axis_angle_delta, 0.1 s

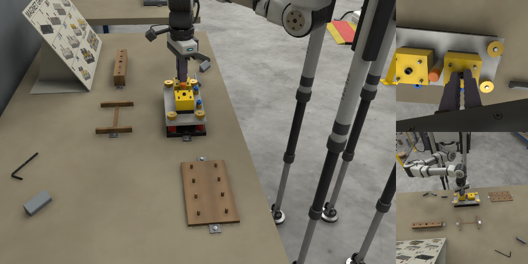R 617 89 110, 0 0 -100, 32 -95 0, 8. Base. Camera 688 1062 608, -10 -81 -58, -99 11 2

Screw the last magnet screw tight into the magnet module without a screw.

rotation: 0.00 0.00 -1.00 28.0; gripper: 0.0
base: 0.0 0.0 0.0
